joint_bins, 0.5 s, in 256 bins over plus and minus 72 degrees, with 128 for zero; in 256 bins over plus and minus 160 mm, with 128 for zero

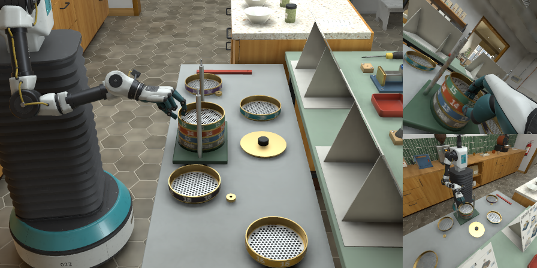R joints -3 25 107 -14 -38 42, 515 -388 114, 53 -15 -83, 79 -25 56, 19, tips 15 29 124, 24 63 125, 8 64 125, -10 41 58, -22 40 53. Torso joints 328. Base. Camera 471 -1723 878, 7 84 -54, 99 -10 -2

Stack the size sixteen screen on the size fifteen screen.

129 133 135 135 119 127 58 128 130 128 128 128 128 127 127 128 128 128 129 128 128 131 128 128 128 128
